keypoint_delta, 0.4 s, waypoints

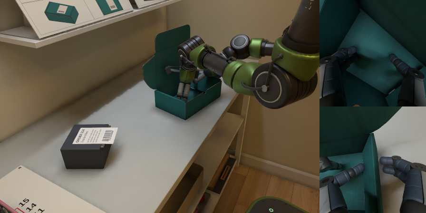R 145 481 987, -50 79 37, 69 10 72, 32, tips 0 -24 128, 12 22 130, -12 28 130. L 69 488 873, -18 98 1, 18 3 98, 73, tips 0 46 146, 12 -44 147, -12 -44 147. Base. Camera 1289, -2 51 86, 100 4 0

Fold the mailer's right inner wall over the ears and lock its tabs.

R499505502518504515490497489t500505499i500496499m500495499 L500511496501500506498499493t500501501i500500500m500489501 B500500500
